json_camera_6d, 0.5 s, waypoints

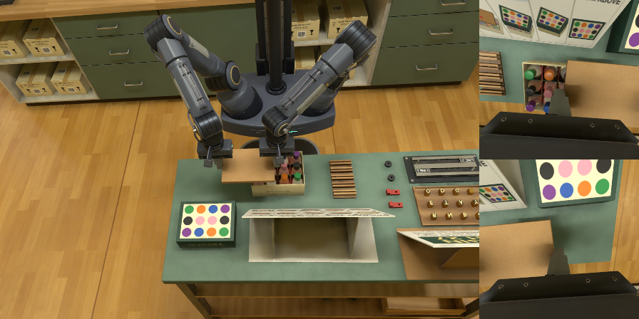R -69 19 1327, 11 55 83, -99 3 11, 0. L 127 13 1309, 9 56 82, -100 3 9, 0. Base. Camera 1255, -10 -55 -83
{"right": {"position": [-0.069, 0.019, 1.327], "rotation": [-0.032, 0.833, -0.552, -0.993, 0.034, 0.109], "gripper": 0.000}, "left": {"position": [0.127, 0.013, 1.309], "rotation": [-0.028, 0.828, -0.560, -0.996, 0.025, 0.087], "gripper": 0.000}, "base": [0.000, 0.000, 0.000]}

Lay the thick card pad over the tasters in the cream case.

{"right": {"position": [0.032, 0.004, 1.339], "rotation": [-0.024, 0.832, -0.554, -0.992, 0.050, 0.119], "gripper": 0.000}, "left": {"position": [0.218, -0.003, 1.321], "rotation": [-0.030, 0.831, -0.555, -0.997, 0.015, 0.077], "gripper": 0.000}, "base": [0.000, 0.000, 0.000]}
